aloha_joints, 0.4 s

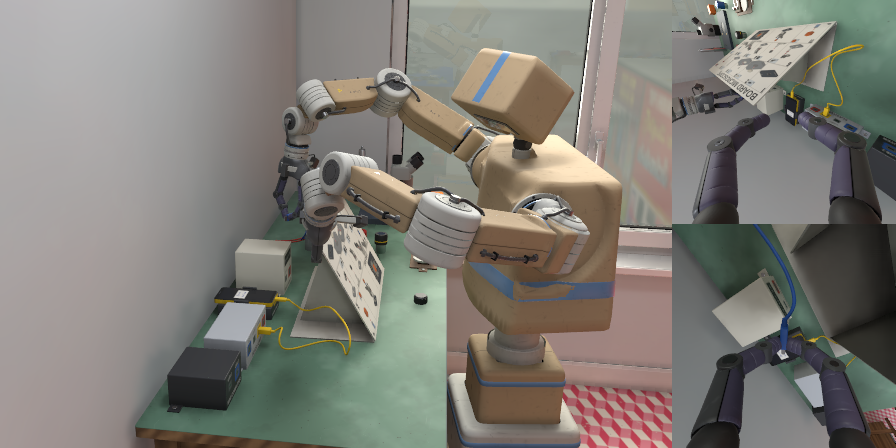R joints 128 16 -128 65 -74 37 -5, 522 -270 211, 12 1 -99, -77 64 -9, 1, tips 0 -9 145, 0 8 145. L joints 113 43 -92 97 -48 36 76, 443 95 280, 5 -77 -64, 4 64 -77, 33, tips 0 25 146, 0 -24 146. Torso joints 401. Base. Camera 413 1457 785, 0 -95 -33, -100 0 1
[1.980, 0.746, -1.609, 1.696, -0.833, 0.623, 1.335, 0.26, 0.000, 0.025, 0.146, 0.000, -0.024, 0.146, 2.237, 0.278, -2.240, 1.137, -1.291, 0.642, -0.090, 0.01, 0.000, -0.009, 0.145, 0.000, 0.008, 0.145, 0.401, 0.000, 0.000, 0.000]

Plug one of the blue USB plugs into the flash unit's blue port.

[1.994, 0.765, -1.588, 1.752, -0.832, 0.546, 1.383, 0.26, 0.000, 0.025, 0.146, 0.000, -0.025, 0.146, 2.181, 0.088, -2.416, 0.797, -1.319, 0.930, -0.096, 0.00, 0.000, 0.023, 0.124, 0.000, -0.037, 0.108, 0.401, 0.000, 0.000, 0.000]
